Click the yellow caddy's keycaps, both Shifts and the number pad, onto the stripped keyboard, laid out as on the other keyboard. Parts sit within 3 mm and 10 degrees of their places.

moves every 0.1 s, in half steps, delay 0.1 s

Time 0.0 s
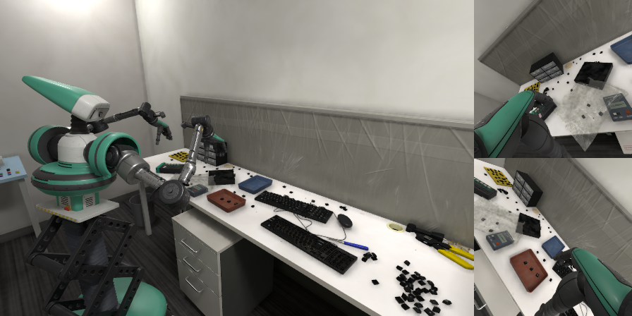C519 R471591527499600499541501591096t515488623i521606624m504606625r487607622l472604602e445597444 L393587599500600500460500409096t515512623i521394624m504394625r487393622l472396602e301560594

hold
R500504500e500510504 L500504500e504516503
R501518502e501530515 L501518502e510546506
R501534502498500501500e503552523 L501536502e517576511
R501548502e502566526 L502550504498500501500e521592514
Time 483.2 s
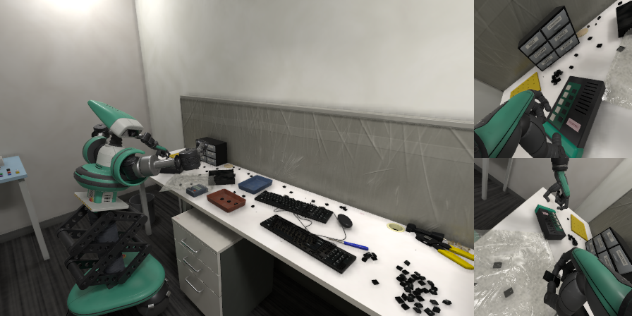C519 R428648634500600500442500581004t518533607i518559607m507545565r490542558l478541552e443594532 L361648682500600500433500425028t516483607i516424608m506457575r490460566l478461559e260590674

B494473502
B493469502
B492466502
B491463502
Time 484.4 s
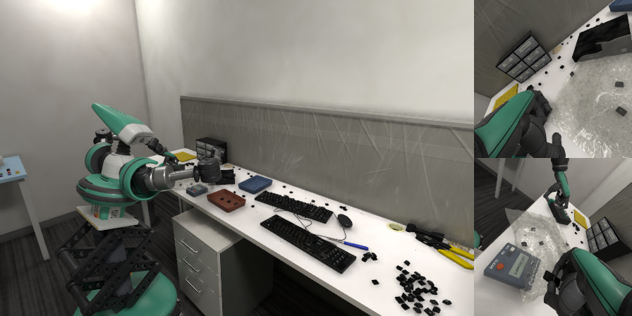C519 R454648598500600500440500580004t518533607i518559607m507545565r490542558l478541552e472594495 L386648645500600500435500424028t516483607i516424608m506457575r490460566l478461559e286590633

B486442504
B486441504
B486440504
B486439504
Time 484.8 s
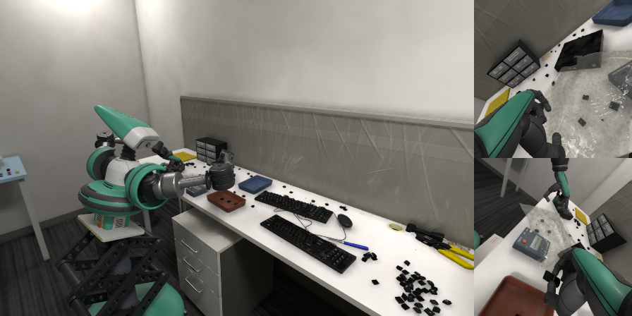C519 R469648577500600500439500579004t518533607i518559607m507545565r490542558l478541552e487594476 L401648623500600500436500423028t516483607i516424608m506457575r490460566l478461559e300590612

B485437504
B484436504
B484435504
B484434504
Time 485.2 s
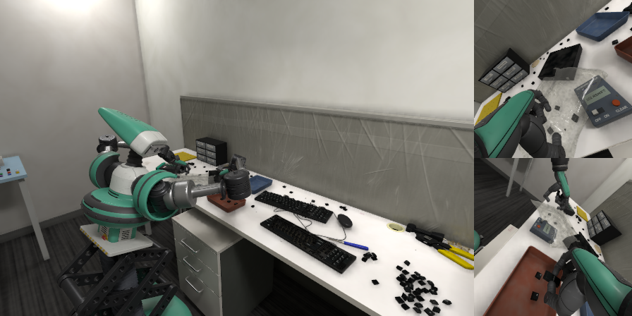C519 R485648557500600500438500579004t518533607i518559607m507545565r490542558l478541552e504594456 L416648602500600500437500423028t516483607i516424608m506457575r490460566l478461559e315590589

B485433504
B485433504
B484433504
B484433504
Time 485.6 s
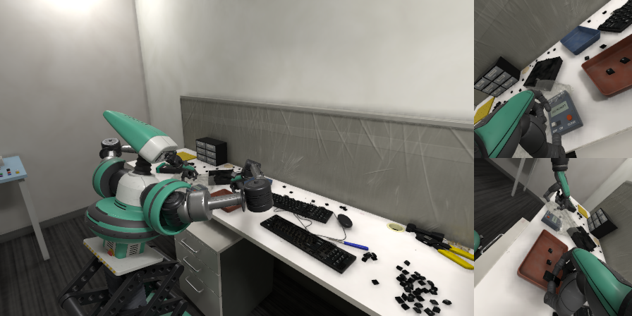C519 R502648535500600500437500578004t518533607i518559607m507545565r490542558l478541552e522594435 L432648579500600500438500422028t516483607i516424608m506457575r490460566l478461559e331590566

B484433504
B484433504
B484434504
B484434504
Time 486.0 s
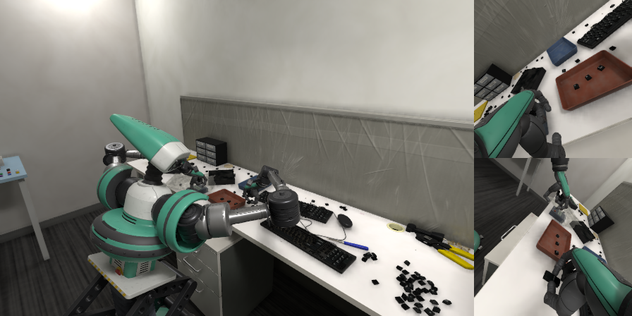C519 R519648513500600500436500577004t518533607i518559607m507545565r490542558l478541552e540594413 L448648557500600500439500421028t516483607i516424608m506457575r490460566l478461559e348590542

B484435504
Rt499504498i501496498 B485435504
B485436504
B485437504
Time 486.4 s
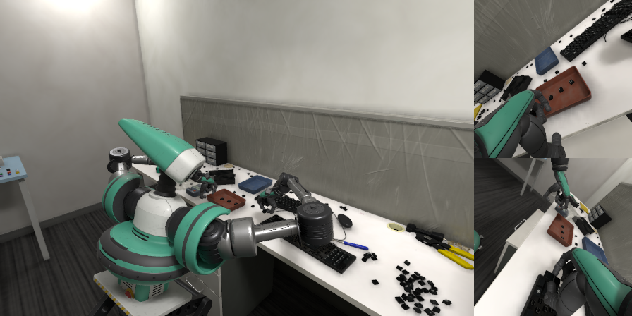C519 R535648492500600500435500576004t518533607i518559607m507545565r490542558l478541552e558594393 L465648535500600500440500420028t516483607i516424608m506457575r490460566l478461559e364590519

B485439504
B486441504
B487442504
B487444504
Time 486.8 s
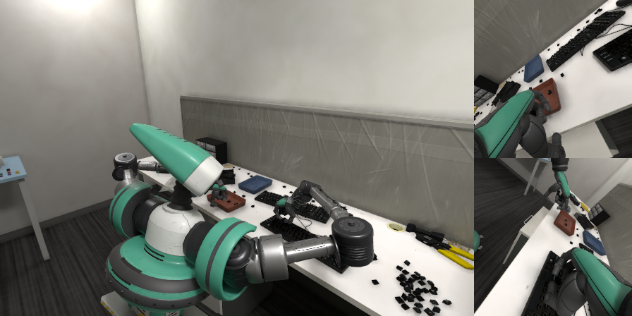C519 R552648473500600500435500576004t517533606i519559607m507545565r490542558l478541552e576594373 L480648515500600500440500420028t516483607i516424608m506457575r490460566l478461559e380590498

B487446503
B487448503
B488450503
B489452503
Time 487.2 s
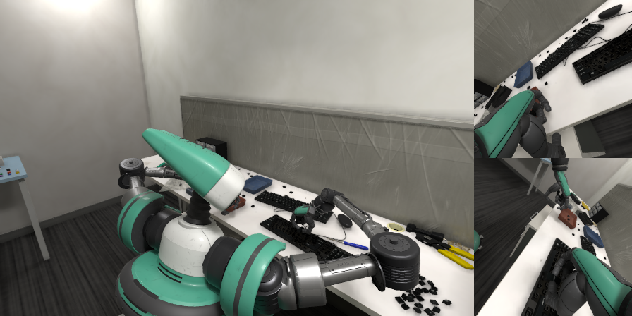C519 R566648456500600500434500575004t517533606i519559607m507545565r490542558l478541552e591594357 L495648497500600500441500419028t516483607i516424608m506457575r490460566l478461559e394590479

B489454503
B490457503
B490460503
B491462502
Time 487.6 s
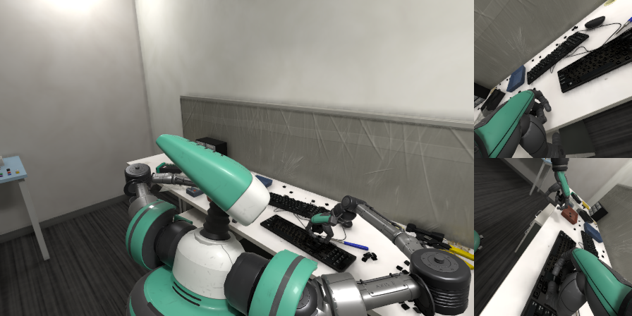C519 R577649444500600500433500574004t517533606i519559607m507545565r490542558l478541552e604595343 L505648484500600500442500419028t516483607i516424608m506457575r490460566l478461559e407590463

B491465502
B493468502
B493471502
B494473502
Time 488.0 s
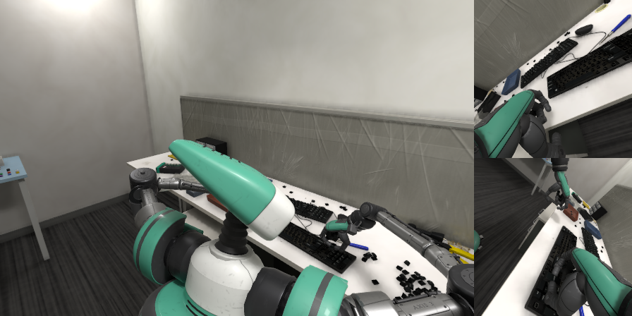C519 R587648432500600500433500574004t517533606i519559607m507545565r490542558l478541552e615594332 L515648472500600500442500418028t516483607i516424608m506457575r490460566l478461559e416590451

B494477501
B495480501
B496483501
Rt501504498i500496499 B497486501
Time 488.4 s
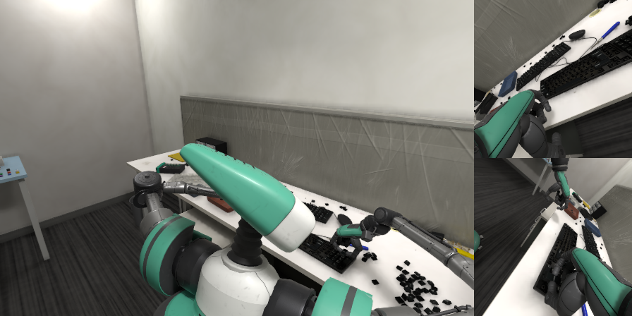C519 R594648424499600500432500574004t517533606i519559607m507545565r490542558l478541552e622594325 L522648464500600500443500418028t516483607i516424608m506457575r490460566l478461559e423590443

B498490501
B498493500
hold
hold
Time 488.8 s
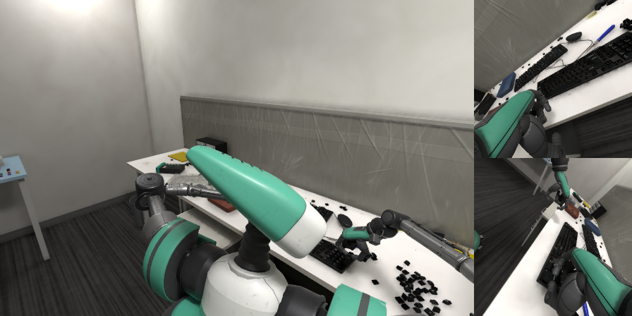C519 R598648420500600500432500573004t518533606i518559608m507545565r490542558l478541552e625594321 L525648460500600500443500418028t516483607i516424608m506457575r490460566l478461559e426590440

hold
hold
hold
hold
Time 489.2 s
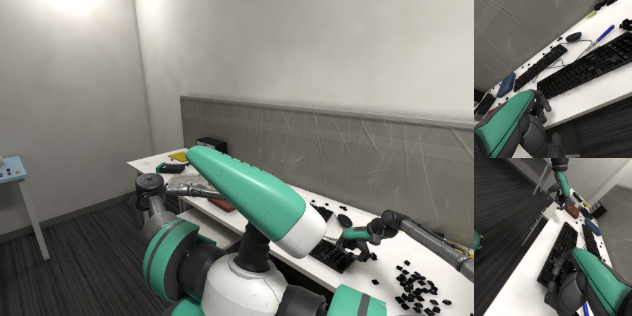C519 R598648420500600500432500573004t518533606i518559608m507545565r490542558l478541552e625594321 L525648460500600500443500418028t516483607i516424608m506457575r490460566l478461559e426590440

R497508513500502500500
R495522530500504500500
R495552539502506499500
R496576540504506500500
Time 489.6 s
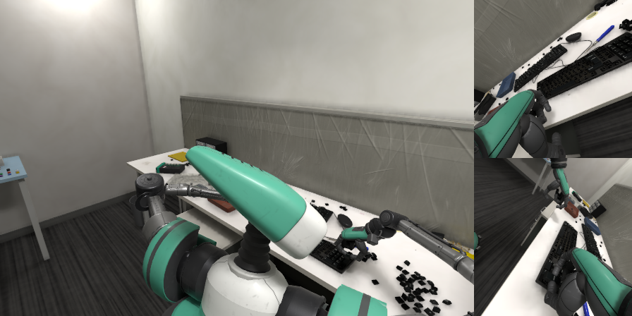C519 R597650423500600500433500574004t518533606i518559608m507545565r490542558l478541552e625595324 L525648460500600500443500418028t516483607i516424608m506457575r490460566l478461559e426590440

R497570529510504502500
R498548514513504503500e502522499
R499522503510502502500e502508495
hold
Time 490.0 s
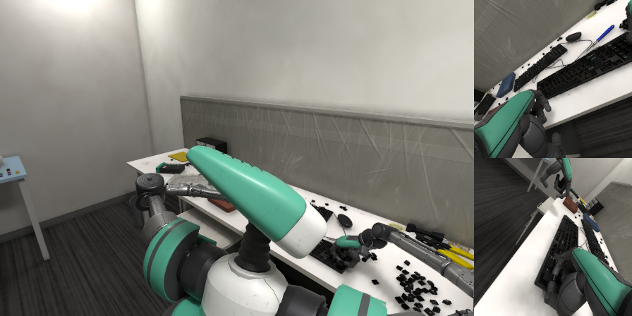C519 R597663429499600504435496576004t518533606i518559608m507545565r490542558l478541552e625601328 L525648460500600500443500418028t516483607i516424608m506457575r490460566l478461559e426590440

hold
hold
R503506501
R504512503
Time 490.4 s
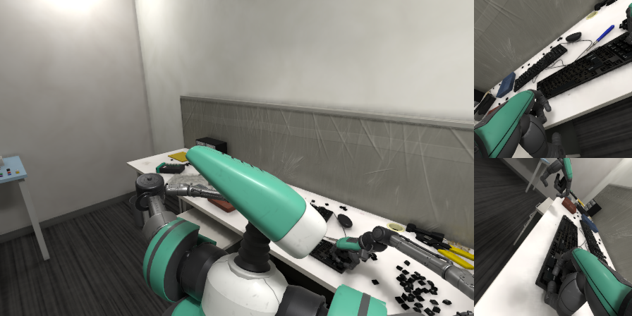C519 R596665429498600507436494576004t518533606i518559608m507545565r490542558l478541552e625601328 L525648460500600500443500418028t516483607i516424608m506457575r490460566l478461559e426590440

R501514502
R501512502
hold
Rt501503499i501496498
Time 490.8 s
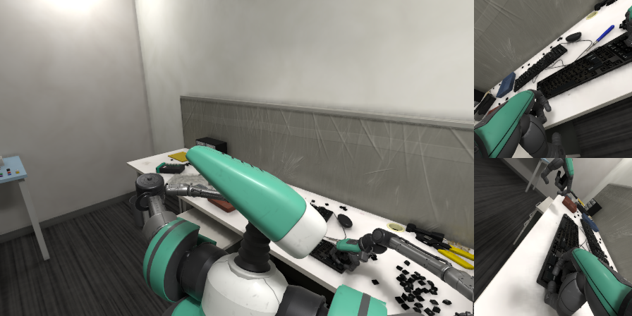C519 R597667430498600507436493576003t518533606i518559608m507545565r490542558l478541552e625602328 L525648460500600500443500418028t516483607i516424608m506457575r490460566l478461559e426590440

hold
R499504498
hold
R498498496
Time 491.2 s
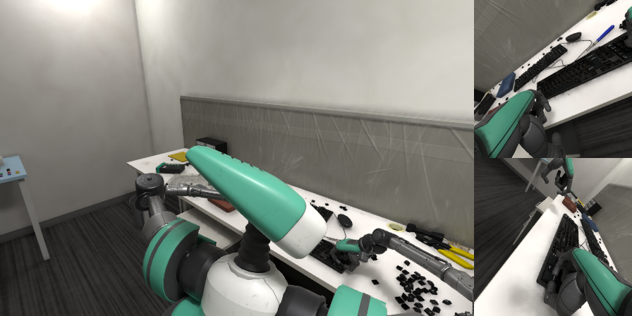C519 R597667430498600507436493576004t518533607i519558607m507545565r490542558l478541552e625602329 L525648460500600500443500418028t516483607i516424608m506457575r490460566l478461559e426590440

R498494496
hold
R499500498i500497499
R499504498t500503499m500499501l500500501
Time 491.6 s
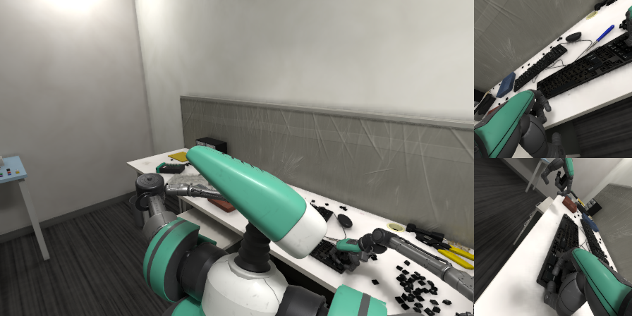C519 R597667430498600507436493576004t518533607i519559607m507545565r490542558l478541552e625602328 L525648460500600500443500418028t516483607i516424608m506457575r490460566l478461559e426590440

R500508500r500500501
hold
hold
Rt500504498
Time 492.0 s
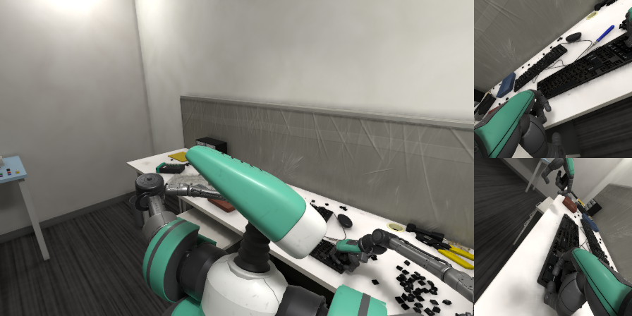C519 R597667430498600507436493576004t518533607i518558607m507544566r490542558l478541553e625602328 L525648460500600500443500418028t516483607i516424608m506457575r490460566l478461559e426590440

Rm500501499r500500499
Rt500503498
Rt500501500i500499500m499500500r500500499
Rt500499500i500501500m500499501r500500501
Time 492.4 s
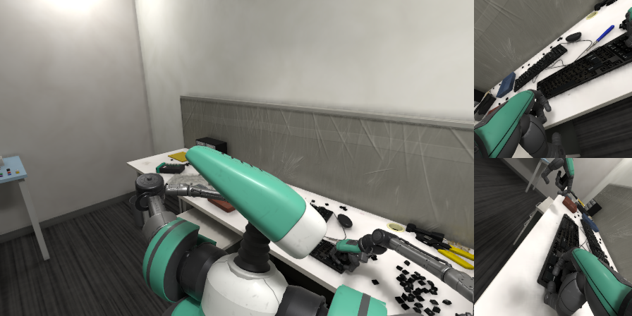C519 R597667430498600507436493576004t518533607i518558607m507545565r490542558l478541553e625602328 L525648460500600500443500418028t516483607i516424608m506457575r490460566l478461559e426590440

Rt500498500r500500501
Rt500498500i499502500
Rt500497501i499503501
Rt500497500i499504501
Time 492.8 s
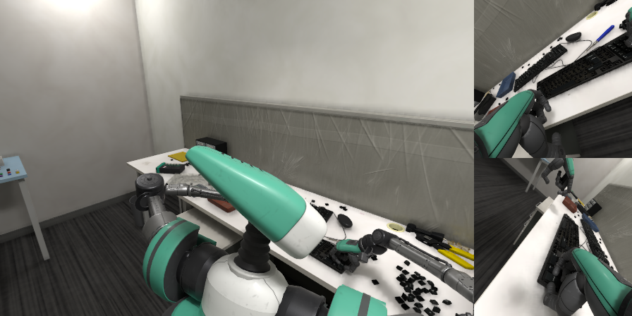C519 R597667430498600507436493576006t518531607i518559606m507544566r490542559l478541553e625602328 L525648460500600500443500418028t516483607i516424608m506457575r490460566l478461559e426590440

Ri499505501
Rt500500499i499505502
Ri499504502
Ri499504502
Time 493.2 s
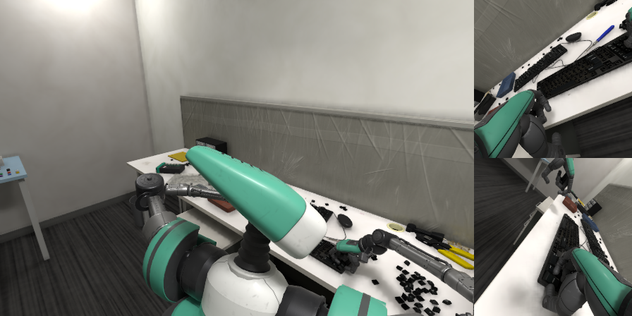C519 R597667430498600507436493576010t518528607i518562606m507544566r490542559l478541553e625602328 L525648460500600500443500418028t516483607i516424608m506457575r490460566l478461559e426590440

hold
Ri499503502
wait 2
R500492500i499502503
R498480501501500502500
R492480511504500507500
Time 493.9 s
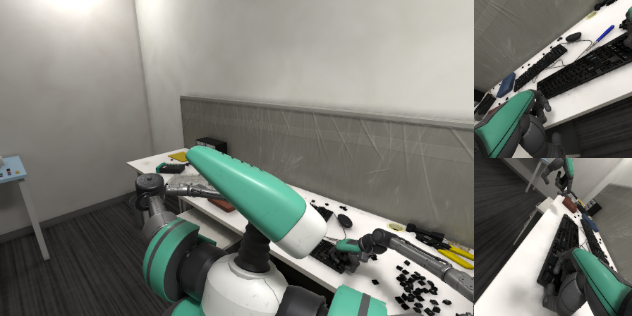C519 R597666430498600507436493576011t518529607i517565608m507544566r490542559l478541553e625602328 L525648460500600500443500418028t516483607i516424608m506457575r490460566l478461559e426590440

R487488518506500512500i500499499m500500504r500500502l500500502
R488502513505500511500m500500506r500501503
R492510506m500500506r500501504l501498504
R493510504t500501500m500500504r500500502
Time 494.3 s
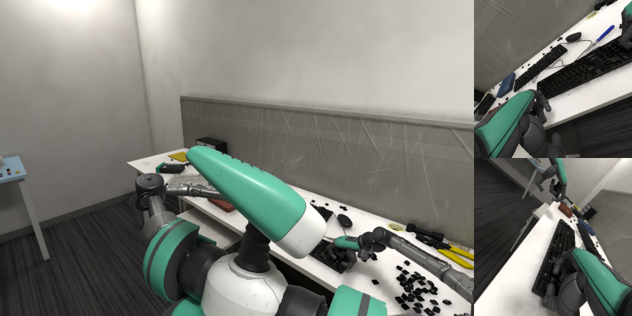C519 R594665432491599510437486576010t518529607i518564608m507543570r490542561l478541555e625604329 L525648460500600500443500418028t516483607i516424608m506457575r490460566l478461559e426590440

R493504504m500500503r500500502l500499502
R490502503l500500502
R491504505r500499501
R491504505r500499501e498494510
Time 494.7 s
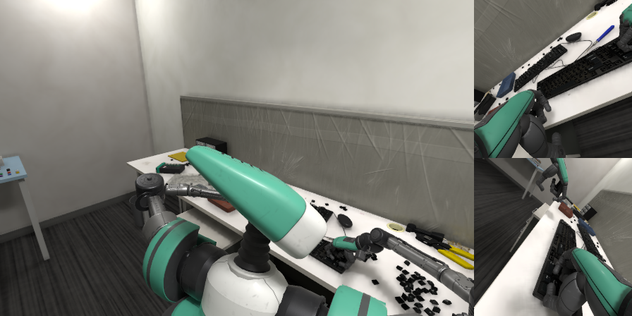C519 R593666433491599511436486576009t518530606i518564608m507543574r490542563l478540558e625604330 L525648460500600500443500418028t516483607i516424608m506457575r490460566l478461559e426590440

R491502505t500499500
R490492503r500499501
R496486500
R513488491r500499501l501500501
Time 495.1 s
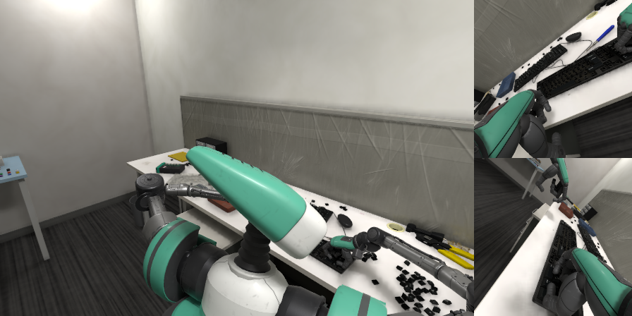C519 R591665434491599510437486576010t518529606i518564608m507543574r490541565l478540559e624603331 L525648460500600500443500418028t516483607i516424608m506457575r490460566l478461559e426590440

R530494480r500499501
R536498477
R528500481
R517500489
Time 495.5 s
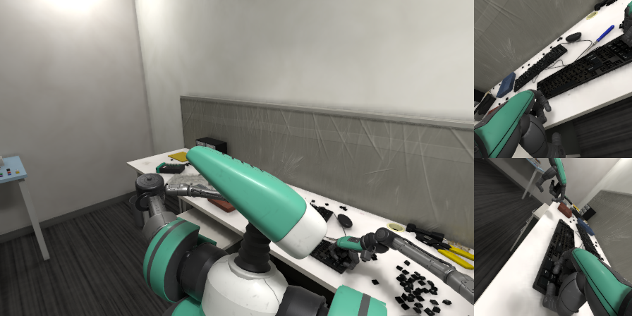C519 R597664430491599511437486576010t518529606i518564608m507543574r490540566l479539560e625604327 L525648460500600500443500418028t516483607i516424608m506457575r490460566l478461559e426590440

R505500497
hold
hold
R489500505
R481500512
